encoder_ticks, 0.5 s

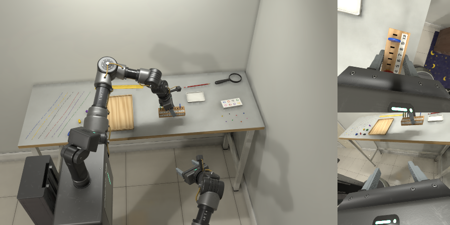R joints 85 5 -68 79 -63 27 -122, 478 154 176, -36 77 -53, 90 43 0, 76. L joints -15 110 4 105 -54 8 -65, 465 593 86, 36 0 -93, 1 -100 0, 49. Torso joints 600. Camera 328 -728 1519, 6 67 -74, 100 -9 -1
3017,2101,1271,2948,1329,2361,665,76,1881,3301,2091,3239,1434,2136,1305,49,600

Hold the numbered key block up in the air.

3017,2102,1272,2950,1329,2360,665,76,1885,3305,2092,3239,1430,2141,1307,40,600
